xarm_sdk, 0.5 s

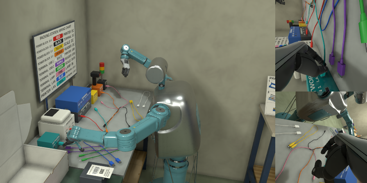R 490 -397 198, 23 12 -96, -50 87 -1, 12, tips 18 28 107, 17 66 108, 7 44 74. L 643 371 34, 69 1 -72, -1 100 0, 0, tips 17 -41 124, 18 -56 126, 6 -44 66. Base. Camera -11 1639 974, 17 -90 -40, -98 -20 4
right.set_servo_cartesian([490.4, -396.8, 198.3, -179.5, 15.2, -149.8])
right.set_gripper_position(109)
right.move_thumb(17.8, 27.6, 106.9)
right.move_index(17.3, 66.1, 107.8)
right.move_middle(6.7, 43.7, 73.9)
left.set_servo_cartesian([643.3, 371.1, 34.0, 179.8, 43.6, -179.8])
left.set_gripper_position(0)
left.move_thumb(16.6, -41.3, 124.1)
left.move_index(18.2, -56.2, 126.1)
left.move_middle(6.5, -44.0, 65.6)
base.move(0.0, 0.0, 0.0)

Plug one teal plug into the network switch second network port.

right.set_servo_cartesian([490.9, -396.7, 198.0, -179.5, 15.2, -149.8])
right.set_gripper_position(112)
right.move_thumb(17.8, 27.7, 106.9)
right.move_index(16.8, 66.8, 107.4)
right.move_middle(6.7, 43.8, 74.1)
left.set_servo_cartesian([657.8, 371.9, 33.7, 179.8, 43.7, -179.8])
left.set_gripper_position(1)
left.move_thumb(19.9, -75.1, 105.7)
left.move_index(23.3, -21.7, 105.0)
left.move_middle(6.4, -44.8, 63.2)
base.move(0.1, 0.0, 0.0)
